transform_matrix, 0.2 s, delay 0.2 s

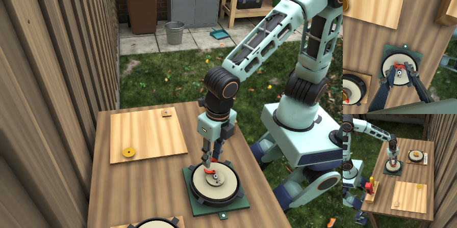R 403 151 976, 0 0 -100, -87 -50 0, 32. Base. Camera 609 643 1603, -12 -75 -65, -99 17 -1
matrix: 0.495 -0.869 -0.002 0.403 -0.869 -0.495 0.003 0.151 -0.003 0.000 -1.000 0.976; gripper: 0.032
base: 0.000 0.000 0.000

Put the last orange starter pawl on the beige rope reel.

matrix: 0.218 -0.976 0.003 0.392 -0.976 -0.218 0.008 0.188 -0.008 -0.005 -1.000 0.974; gripper: 0.020
